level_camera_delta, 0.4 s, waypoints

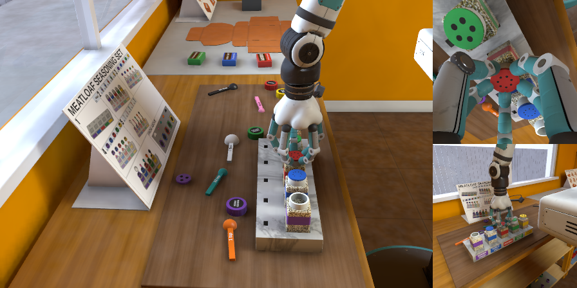R 153 539 806, 0 100 0, -4 0 -100, 31, tips 0 -23 145, 22 -7 144, 14 19 145, -14 19 145, -22 -7 144. Base. Camera 660, -2 53 85, 100 4 0

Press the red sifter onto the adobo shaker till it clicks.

R501494500500500500485t500525485i467511477m480472477r521472476l534511476 B500500500
